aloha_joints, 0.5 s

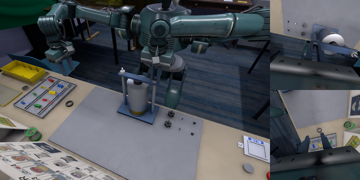R joints 123 55 -111 93 -71 94 -54, 473 -312 247, 1 1 -100, 100 0 1, 38. L joints 125 29 -102 106 -60 88 73, 388 80 269, 0 0 -100, 0 -100 0, 15. Torso joints 347. Base. Camera 859 208 672, -64 -30 -70, -41 91 -2
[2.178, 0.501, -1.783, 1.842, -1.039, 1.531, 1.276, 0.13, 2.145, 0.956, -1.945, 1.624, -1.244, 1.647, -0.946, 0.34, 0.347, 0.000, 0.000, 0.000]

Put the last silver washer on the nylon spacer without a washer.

[2.177, 0.502, -1.784, 1.845, -1.041, 1.529, 1.277, 0.27, 2.145, 0.956, -1.945, 1.624, -1.244, 1.647, -0.945, 0.34, 0.347, 0.000, 0.000, 0.000]
